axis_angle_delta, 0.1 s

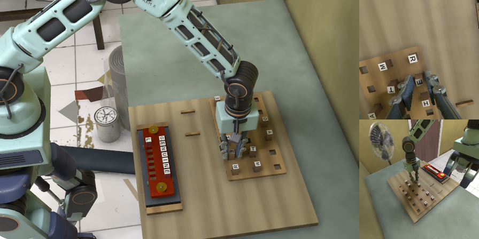R 572 -84 64, 1 0 -100, -100 0 -1, 26. Base. Camera 324 -823 1162, 9 62 -78, 99 -15 0

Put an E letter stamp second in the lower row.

position: 0.0 0.0 0.0; gripper: 0.0
base: 0.0 0.0 0.0
